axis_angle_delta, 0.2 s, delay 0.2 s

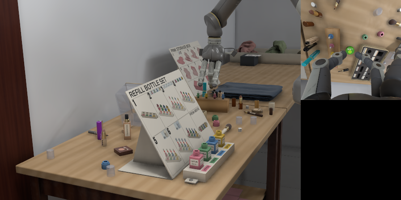R 563 -184 153, 3 6 -100, -16 99 5, 24, tips 0 -25 176, 30 124 157, 0 22 178, -30 124 157. Base. Camera -64 1630 543, 45 -86 -24, -89 -46 -3

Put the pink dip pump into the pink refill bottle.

position: 1.6 -7.1 -2.3; rotation: 0.04 0.12 -0.99 13.9; gripper: 2.4; thumb: 0.0 0.0 0.0; index: 0.0 0.1 0.0; middle: 0.0 0.1 0.0; ring: 0.0 0.0 0.0
base: 0.0 0.0 0.0
